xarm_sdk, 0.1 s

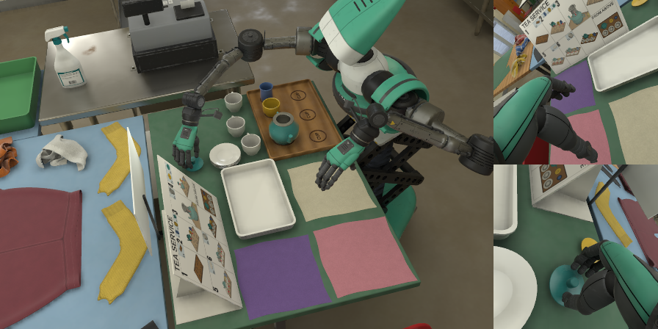R 715 -108 32, -1 1 -100, 74 67 0, 40, tips 15 19 124, 21 74 125, 4 75 125, -12 75 122, -28 77 109. L 400 332 213, 0 1 -100, -100 0 0, 96, tips 15 12 123, 21 -106 124, 4 -106 125, -13 -107 122, -28 -104 102. Base. Camera 968 1095 1282, -24 -64 -73, -90 43 -7
right.set_servo_cartesian([715.1, -107.7, 32.0, 180.0, -0.5, 131.9])
right.set_gripper_position(356)
right.move_thumb(15.0, 19.2, 124.1)
right.move_index(21.0, 74.2, 125.3)
right.move_middle(4.1, 74.6, 125.2)
right.move_ring(-12.4, 75.2, 122.1)
right.move_little(-27.7, 76.7, 109.4)
left.set_servo_cartesian([399.5, 331.6, 212.8, -179.8, 0.4, -90.1])
left.set_gripper_position(850)
left.move_thumb(15.1, 12.0, 123.1)
left.move_index(21.1, -105.7, 124.2)
left.move_middle(4.0, -106.3, 125.3)
left.move_ring(-12.5, -106.9, 121.6)
left.move_little(-28.1, -104.4, 102.2)
base.move(0.0, 0.0, 0.0)

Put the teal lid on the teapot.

right.set_servo_cartesian([715.1, -107.9, 32.0, 180.0, -0.6, 131.9])
right.set_gripper_position(272)
right.move_thumb(15.0, 24.2, 124.1)
right.move_index(21.0, 69.2, 125.3)
right.move_middle(4.1, 69.4, 125.2)
right.move_ring(-12.4, 69.3, 122.1)
right.move_little(-27.7, 72.0, 109.4)
left.set_servo_cartesian([399.4, 331.5, 212.9, -179.8, 0.4, -90.1])
